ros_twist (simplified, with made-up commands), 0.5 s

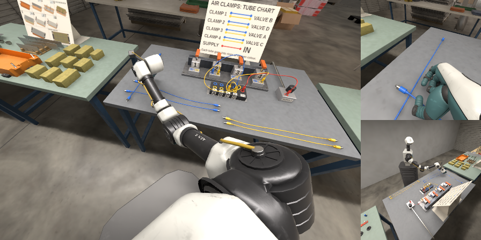R 727 -263 37, 33 38 -86, 75 -66 0, 13, tips 17 28 106, 17 67 108, 6 44 74, -10 40 66, -21 39 60. Base. Camera 103 -49 503, 43 -38 -82, -59 -80 6

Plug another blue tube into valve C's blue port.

twist: {linear: {x: 0.026, y: 0.025, z: -0.013}, angular: {x: 0.01, y: 0.01, z: -0.14}}
gripper: {position: 0.013}
thumb: {thumb_x: 0.000, thumb_y: 0.000, thumb_z: 0.000}
index: {index_x: 0.000, index_y: 0.000, index_z: 0.000}
middle: {middle_x: 0.000, middle_y: 0.000, middle_z: 0.000}
ring: {ring_x: 0.000, ring_y: 0.000, ring_z: 0.000}
little: {little_x: 0.000, little_y: 0.000, little_z: 0.000}
cmd_vel: {linear: {x: 0.000, y: 0.000}, angular: {z: 0.000}}
